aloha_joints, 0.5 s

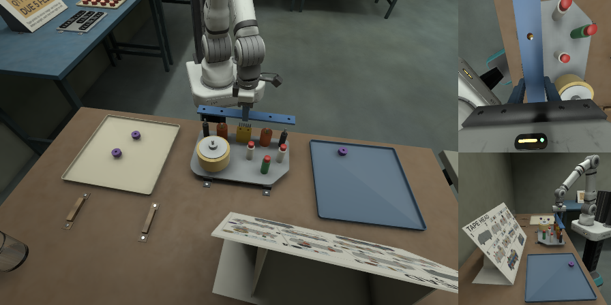R joints -2 4 129 2 47 -66, 426 22 178, 0 3 -100, 92 -39 -1, 37. Torso joints 585. Base. Camera 980 -186 721, -59 16 -79, 24 97 2
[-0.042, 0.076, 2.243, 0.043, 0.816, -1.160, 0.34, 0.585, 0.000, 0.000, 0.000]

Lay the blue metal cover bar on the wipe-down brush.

[-0.041, 0.128, 2.277, 0.050, 0.729, -1.168, 0.01, 0.585, 0.000, 0.000, 0.000]
